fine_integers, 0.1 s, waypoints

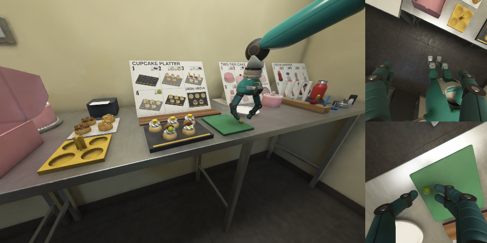R 385 -554 50, 0 0 -100, 66 75 0, 33, tips 0 -25 145, 12 25 147, -12 25 147. L 382 215 412, -1 -1 -100, 0 -100 1, 126, tips 0 75 145, 12 -74 147, -12 -74 147. Base. Head -39 24. Camera 179 -59 234, 71 -58 -41, -63 -77 0
38460,-55364,5015,11010,29419,-32,3297,0,-2542,14516,1152,2451,14651,-1151,2478,14692,38230,21530,41213,31361,-6,-86,12610,0,7514,14544,1152,-7406,14654,-1151,-7406,14654,0,0,0,-6869,4198

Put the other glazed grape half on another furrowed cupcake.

38523,-55287,4415,11004,29426,-40,3299,0,-2551,14513,1152,2463,14645,-1152,2490,14687,38198,21545,41169,31409,0,4,12610,0,7514,14544,1152,-7406,14654,-1152,-7406,14654,66,-23,-2,-6727,4144
